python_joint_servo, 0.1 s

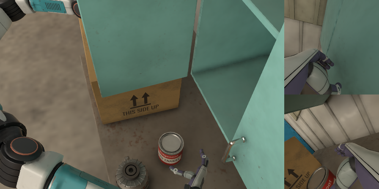R joints 55 65 -117 62 -126 -58 -73, 475 -405 159, 28 92 -26, 96 -29 0, 93, tips 15 -24 115, 21 118 111, 4 119 115, -12 120 111, -29 114 89. L joints 98 30 -84 98 106 -37 58, 487 -137 566, -37 -72 -59, -89 46 0, 50, tips 15 -15 122, 21 -80 123, 4 -80 123, -12 -81 119, -27 -82 106. Torso joints 650. Camera 32 -644 1231, 42 44 -80, 69 -72 -4
right.servo_j([0.961, 1.134, -2.039, 1.076, -2.206, -1.005, -1.268])
right.gripper.move(0.093)
right.move_thumb(0.015, -0.024, 0.115)
right.move_index(0.021, 0.118, 0.111)
right.move_middle(0.004, 0.119, 0.115)
right.move_ring(-0.012, 0.120, 0.111)
right.move_little(-0.029, 0.114, 0.089)
left.servo_j([1.713, 0.517, -1.467, 1.712, 1.844, -0.648, 1.018])
left.gripper.move(0.050)
left.move_thumb(0.015, -0.015, 0.122)
left.move_index(0.021, -0.080, 0.123)
left.move_middle(0.004, -0.080, 0.123)
left.move_ring(-0.012, -0.081, 0.119)
left.move_little(-0.027, -0.082, 0.106)
torso.move(0.650)

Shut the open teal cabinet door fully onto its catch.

left.servo_j([1.717, 0.519, -1.473, 1.718, 1.834, -0.636, 1.029])
left.move_little(-0.027, -0.082, 0.107)
